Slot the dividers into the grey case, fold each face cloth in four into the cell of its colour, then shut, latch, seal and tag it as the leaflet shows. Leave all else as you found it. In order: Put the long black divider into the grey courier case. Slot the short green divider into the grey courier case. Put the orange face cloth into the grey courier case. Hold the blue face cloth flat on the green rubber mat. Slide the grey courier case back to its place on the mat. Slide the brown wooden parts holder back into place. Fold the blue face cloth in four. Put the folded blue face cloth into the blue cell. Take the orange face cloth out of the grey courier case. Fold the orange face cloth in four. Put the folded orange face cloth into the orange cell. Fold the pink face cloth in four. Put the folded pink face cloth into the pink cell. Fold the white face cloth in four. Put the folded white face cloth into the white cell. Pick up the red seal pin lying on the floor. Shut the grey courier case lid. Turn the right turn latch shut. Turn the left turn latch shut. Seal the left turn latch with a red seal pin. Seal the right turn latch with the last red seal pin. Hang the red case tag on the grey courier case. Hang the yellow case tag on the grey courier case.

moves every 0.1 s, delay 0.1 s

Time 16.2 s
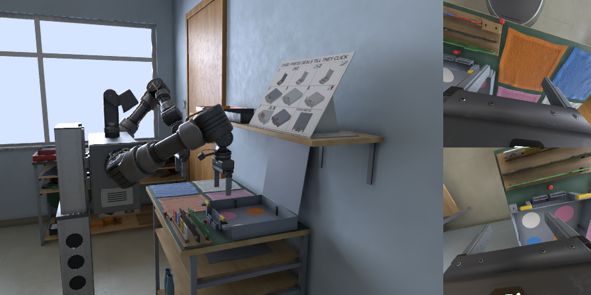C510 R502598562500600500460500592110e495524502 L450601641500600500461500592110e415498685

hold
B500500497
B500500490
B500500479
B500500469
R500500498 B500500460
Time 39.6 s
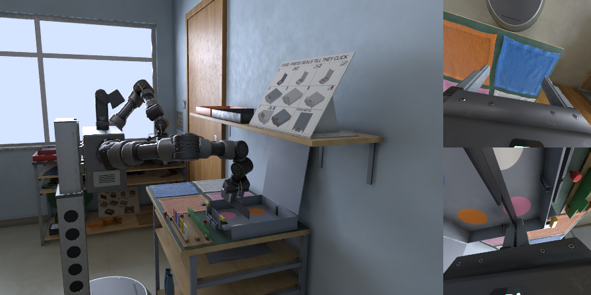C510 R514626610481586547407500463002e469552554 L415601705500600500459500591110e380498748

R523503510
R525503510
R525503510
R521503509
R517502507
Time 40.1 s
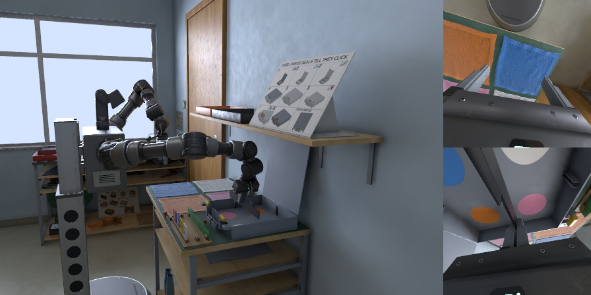C510 R525627614481586547407500463002e474553569 L415601705500600500459500591110e380498748

R512501505
R508500503
hold
hold
hold
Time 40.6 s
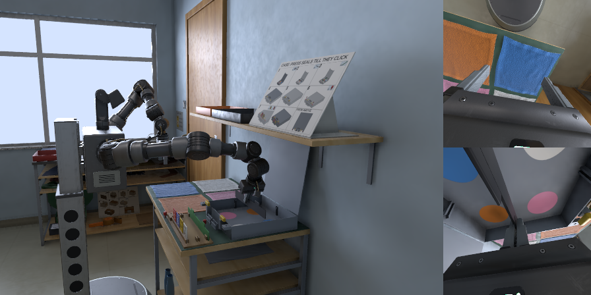C510 R530628617481587546407500463002e477555580 L415601705500600500459500591110e380498748

R500500500
R500501500
R500503500
R500504500
R500505500
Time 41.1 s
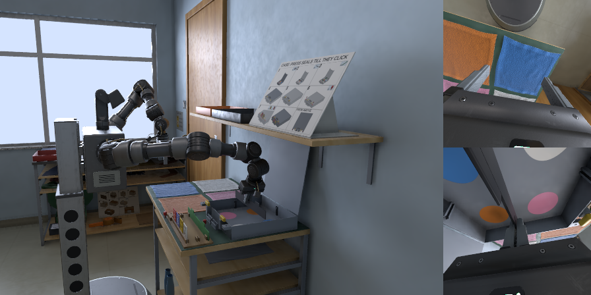C510 R531629617481587546407500463002e477555580 L415601705500600500459500591110e380498748

R499506500
R499506500
R500505500
R500506500
R500507501
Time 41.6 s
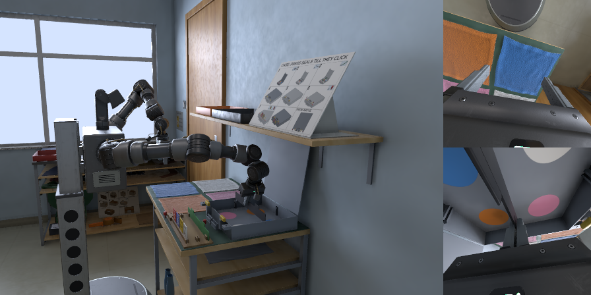C510 R530632616481586547407500463002e477558580 L415601705500600500459500591110e380498748

R500506501
R500506500
R500506500
R500505500
R500504500
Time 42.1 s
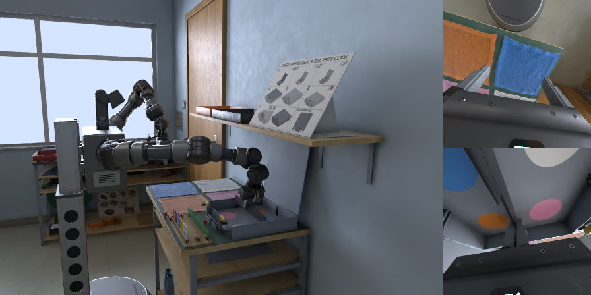C510 R530635617481587546407500463002e477560580 L415601705500600500459500591110e380498748

R500503500
R500502500
hold
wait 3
R500501500
R500503500
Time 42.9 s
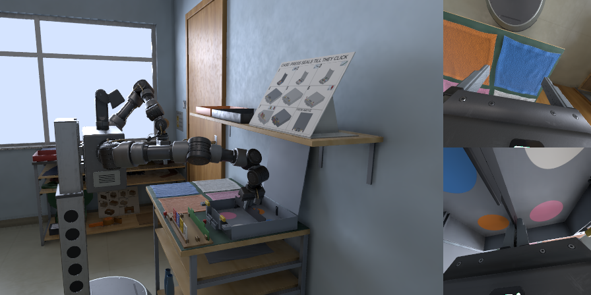C510 R530636617481587546407500463002e477560580 L415601705500600500459500591110e380498748

R500504500
R500505500
R500505500
R499505500
R500505500
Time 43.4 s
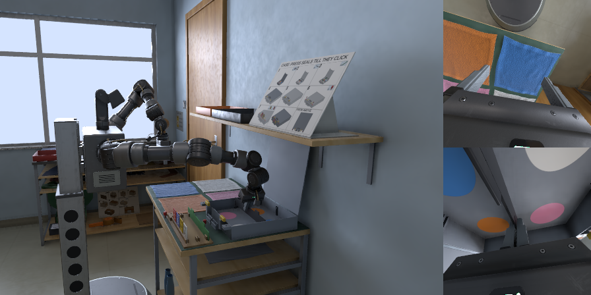C510 R530639617481587546407500463002e477562580 L415601705500600500459500591110e380498748

R500506500
R500506500
R499506500
R499505500
R500505500
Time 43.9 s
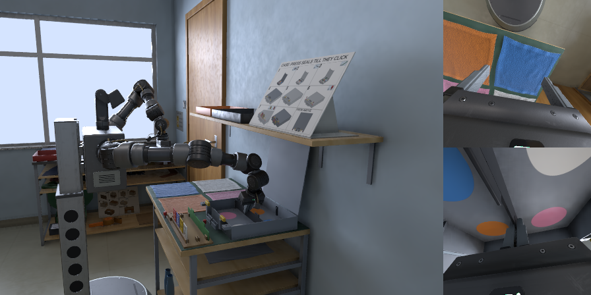C510 R530642616481587546407500463002e478564580 L415601705500600500459500591110e380498748

R500505500
R500505500
R500504500
R500505500
hold
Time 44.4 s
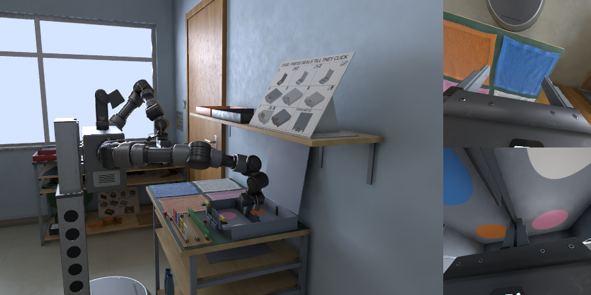C510 R530644616482587546407500463002e478566581 L415601705500600500459500591110e380498748

R501501500
R500501500
hold
hold
hold
